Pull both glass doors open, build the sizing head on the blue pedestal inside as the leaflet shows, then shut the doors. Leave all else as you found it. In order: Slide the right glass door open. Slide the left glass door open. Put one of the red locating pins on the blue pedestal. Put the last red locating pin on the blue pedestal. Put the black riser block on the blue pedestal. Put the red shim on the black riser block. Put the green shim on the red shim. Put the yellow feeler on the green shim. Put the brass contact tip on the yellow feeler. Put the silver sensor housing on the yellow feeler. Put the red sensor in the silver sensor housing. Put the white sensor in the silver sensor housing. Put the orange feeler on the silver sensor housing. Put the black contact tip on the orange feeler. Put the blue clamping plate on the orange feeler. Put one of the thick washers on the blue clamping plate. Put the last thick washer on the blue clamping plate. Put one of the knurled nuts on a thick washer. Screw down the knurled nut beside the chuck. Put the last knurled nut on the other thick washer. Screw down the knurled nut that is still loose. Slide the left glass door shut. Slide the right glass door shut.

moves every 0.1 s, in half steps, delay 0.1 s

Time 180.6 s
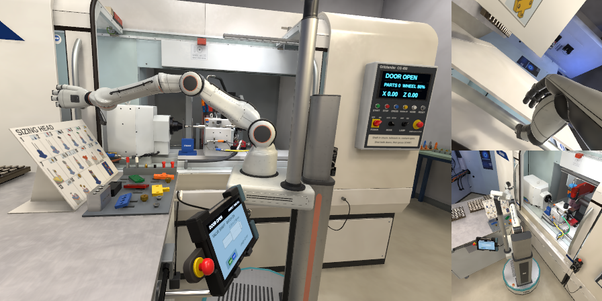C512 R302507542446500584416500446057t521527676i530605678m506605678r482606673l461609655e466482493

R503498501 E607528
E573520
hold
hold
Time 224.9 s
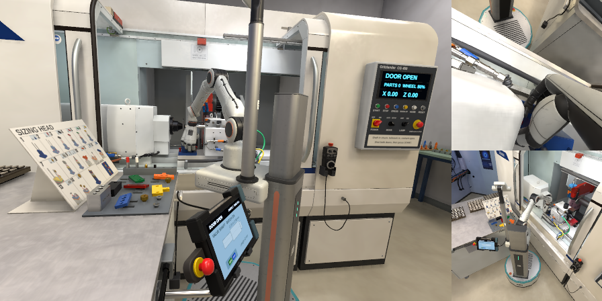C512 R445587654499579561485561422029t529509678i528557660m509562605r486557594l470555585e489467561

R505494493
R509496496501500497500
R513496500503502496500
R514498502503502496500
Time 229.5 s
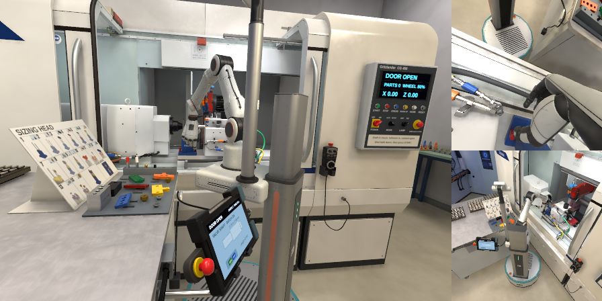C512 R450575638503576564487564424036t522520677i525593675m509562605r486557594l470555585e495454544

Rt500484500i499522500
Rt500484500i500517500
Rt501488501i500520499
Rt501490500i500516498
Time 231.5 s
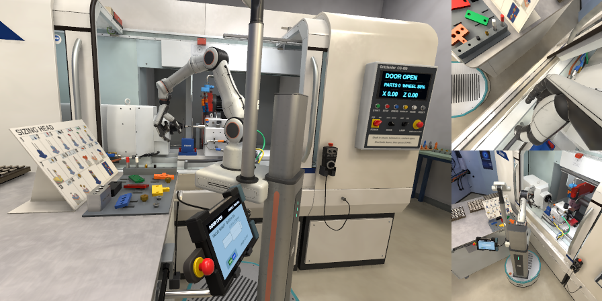C512 R420550586558580518423561479039t522525677i522609679m509562605r486557594l470555585e487449527

R448468392496566497500t500502500i500495500m500500501r500501500l501500500
R450472391498568496500t499503500m500500501l500500501
R454476393500566496500t500506499i500494499m500500501r500500499l501500500
R456480394499566494500t499500501i499500500m500500501r500499500l500500501
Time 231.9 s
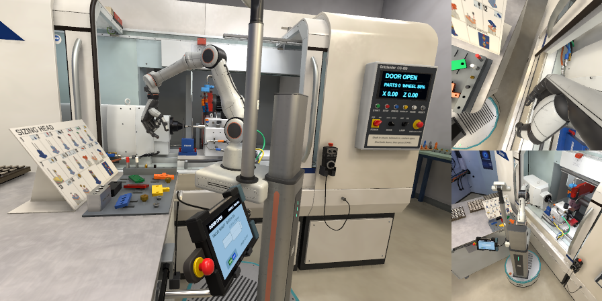C512 R408543561561578488424562518031t522530676i522603678m509562605r486557594l470555584e485449522

R458482393500566491500t500498501
R461488399502564490500t500496501r500500501l500500501
R464490400504564489500
R468492400504566489500
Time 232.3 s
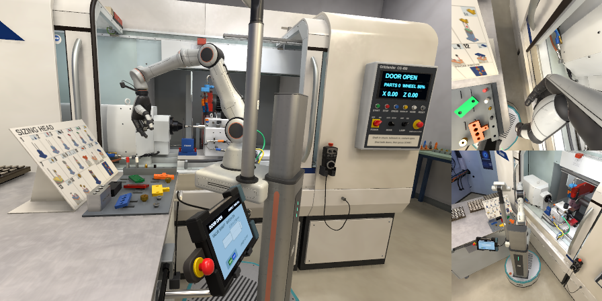C512 R398540537553575460446566552031t521530677i521602678m509562606r486557594l470555585e482449517

R473496402506566490500
R478500406509564491500
R483504408511564490500
R486508413512562488500
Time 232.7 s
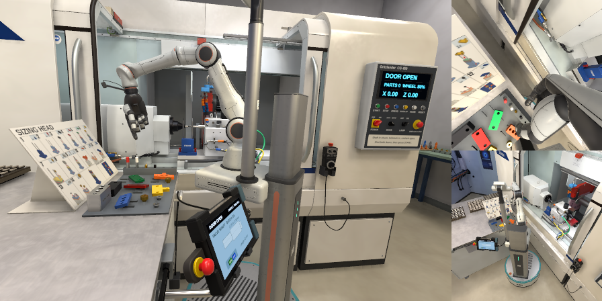C512 R390539514534575443483564575031t521530677i521603678m509562606r486557594l470555585e480449511

R489510416513562487500
R495514418515562486500
R500518420517562485500
R506520423520562486500
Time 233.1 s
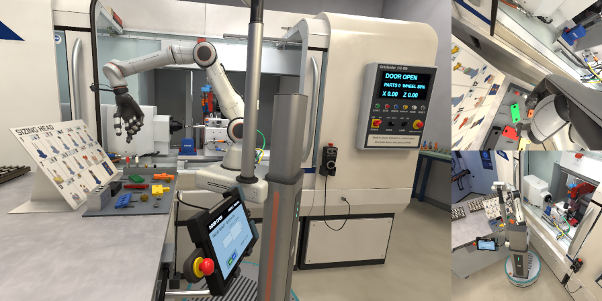C512 R386542495513580441526555580031t521530677i521603678m509562606r486557594l470555585e477451505

R513520427521560488500
R520522428521558489500
R523524430526558489500
R529526432530556488500
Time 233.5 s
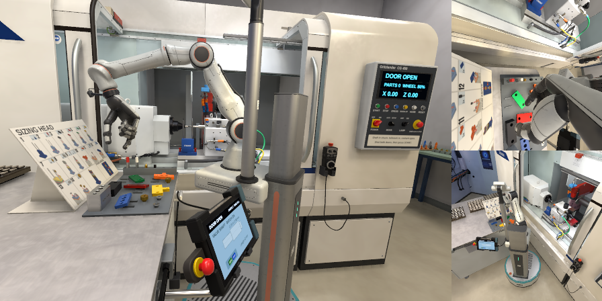C512 R387547480495589454564538567031t521530677i521603678m509562606r486557594l470555585e473453498

R532526435531556487500
R534528438532554484500
R531532440531552482500
R518550437526546480500
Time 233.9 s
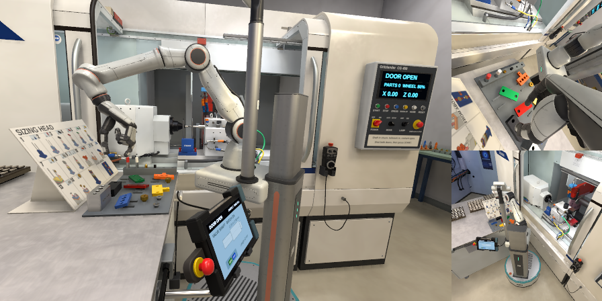C512 R394554466490598482590517540031t521530677i521603678m509562606r486557594l470555585e468458489

R506566437520538481500
R496570451510524488500
R488560468503510496500
R488542481
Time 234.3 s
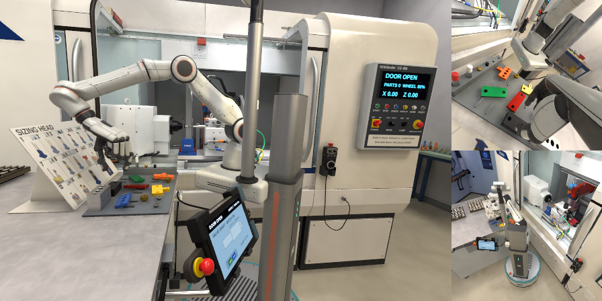C512 R396567454500600501599500514031t521530677i521603678m509562606r486557594l470555585e456471480

R491528487
R495512494
hold
hold
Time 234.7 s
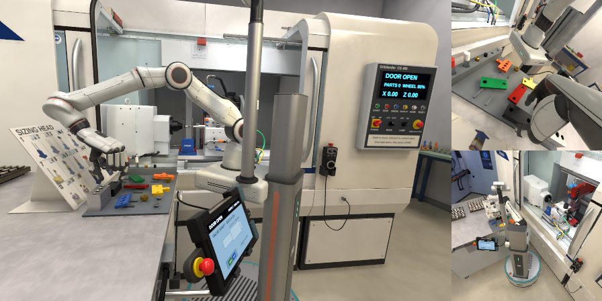C512 R394574451501600501599499513031t521530677i521603678m509562606r486557594l470555585e452477477

hold
hold
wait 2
R504500504
hold
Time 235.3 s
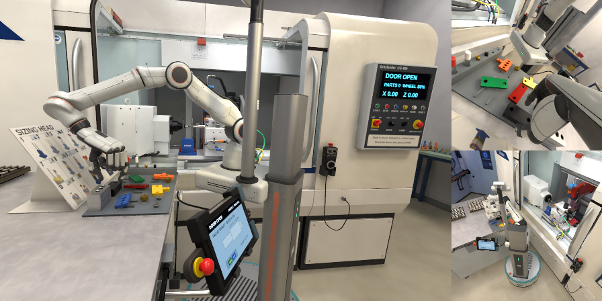C512 R394574451500600500599500513031t521530677i521603678m509562606r486557594l470555585e452476478

hold
hold
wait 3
R504508500
R506520499
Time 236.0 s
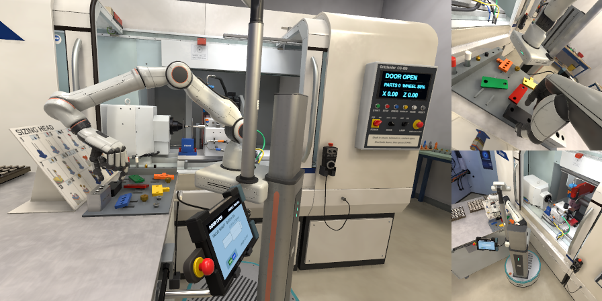C512 R394574451500600500599500513031t521530677i521603678m509562606r486557594l470555585e453476478

R508532498
R506534499
R505528502
R504516503
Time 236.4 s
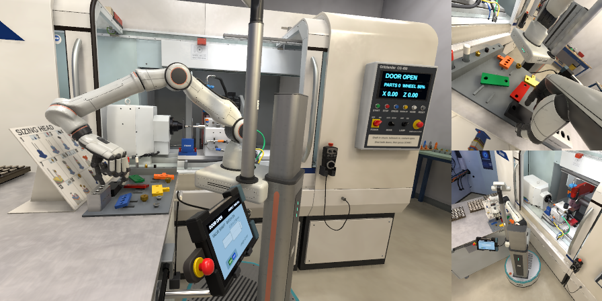C512 R395580451500600501599500513031t521530677i521603678m509562606r486557594l470555585e451478477

hold
hold
hold
Rt500507500i500494500
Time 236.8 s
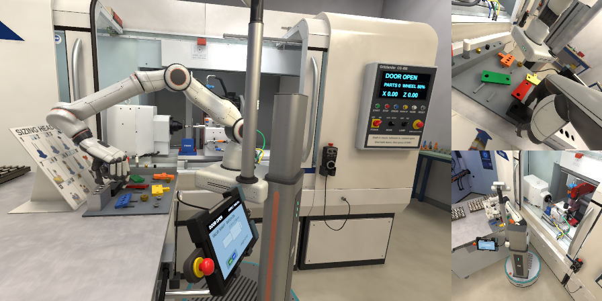C512 R395583451500600500599500513031t521530677i521603678m509562606r486557594l470555585e451478477

Rt500513500i500488500
Rt500513500i500487500
Rt500507500i501488500
Rt500507498i501492498m500500498r500500498l500500498
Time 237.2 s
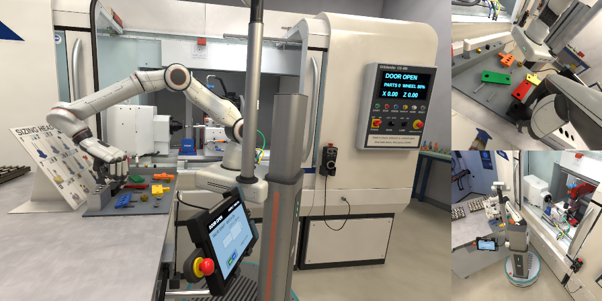C512 R395583451500600500599500513019t521537678i521595679m509562606r486557594l470555585e451478477

Rt501516495i502484494m500499495r500500496l501500496
Rt502523493i503479492r500500496
Rm500500495r500500496l501501496
Rt502524493i504477493m500500495r500500496l501501496
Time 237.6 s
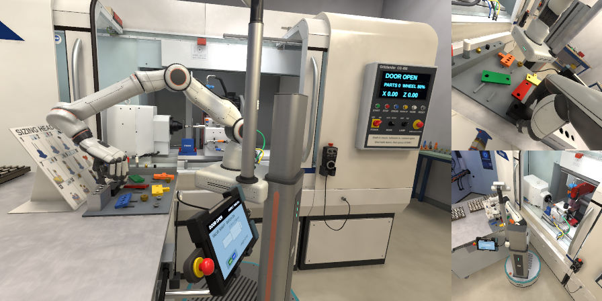C512 R395583451500600500599500513018t521538677i521593678m509561601r486557590l470556581e451478477

Rr500500496
R503494501m500500496r500501496l500501497
R503490501m500500496r500501496l500501497
R503480501
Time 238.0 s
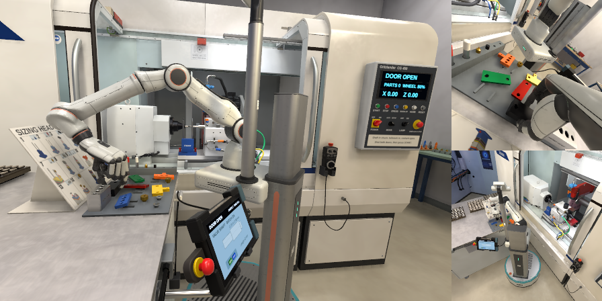C512 R395583451500600500599500513017t522539676i522594678m509561596r486557586l470557577e451478477

R503470501m500500496r499501497l500501497
R503464501
R503466501m500501497r499502498l500501498
R502470499
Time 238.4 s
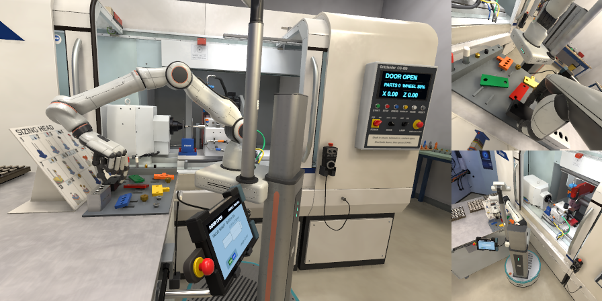C512 R395577451500600500599500513018t522539676i522594678m509561591r486558581l469558574e453476478

R503476501m500502498r500502498l500501499
R503484501
R503492501
hold
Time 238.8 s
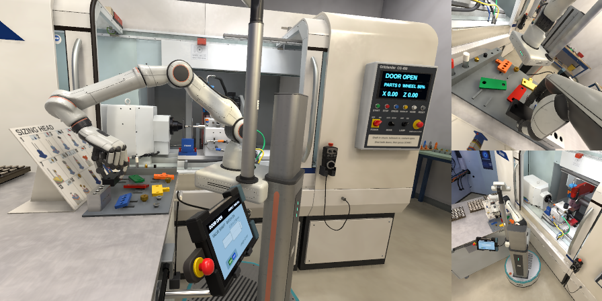C512 R395573451500600500599500513019t522539676i522594678m509564589r486560580l469560572e454475478

hold
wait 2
R506496499500490500500
R510500497498478501500
R513514494497470499500
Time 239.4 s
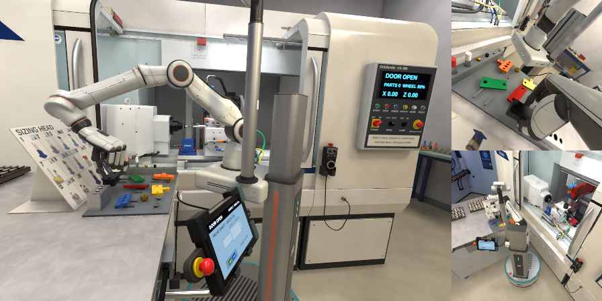C512 R395573451500600500598500518019t522539676i522594678m509564589r486560580l469560572e454475478

R513528494499468498500
R509534496500478500500
R504528500500490500500
R504518503
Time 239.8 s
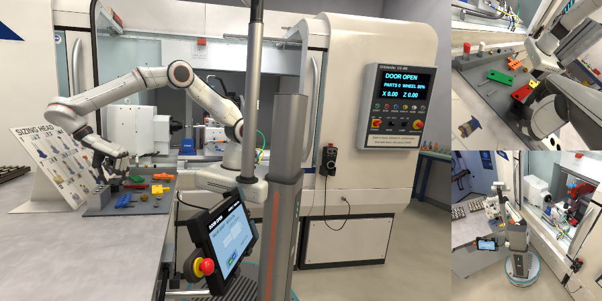C512 R397579449501600499593500536019t522539676i522594678m509564589r486560580l469560572e454476474

R503512501
R503504501
hold
Rt503523494i502477493r500501499
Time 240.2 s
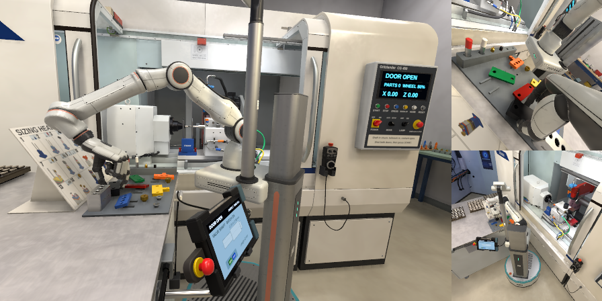C512 R397582450501600499593499537019t522539676i522594678m509564589r486560580l469560572e454477474

hold
hold
R503498501
R503500501
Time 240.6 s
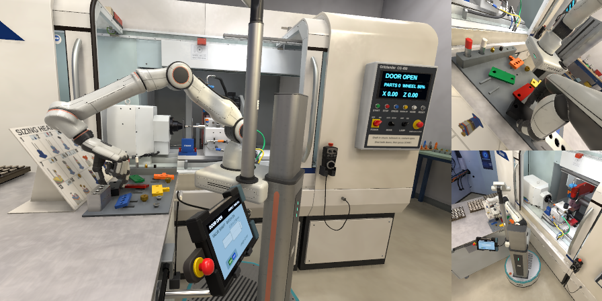C512 R397582450501600499593499537019t522538677i521593678m509564589r486561579l469560572e454477474

R503504501
R503506501
R503504501
R503496501
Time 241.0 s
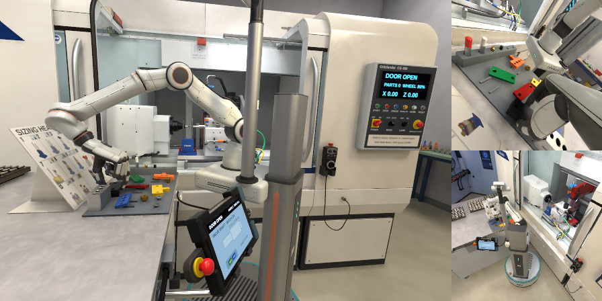C512 R397583450501600499593499537019t522538677i521593678m509564589r486561579l469560572e453477474

hold
hold
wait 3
R501498502t500515497i502486497
Rt500502500i500498500
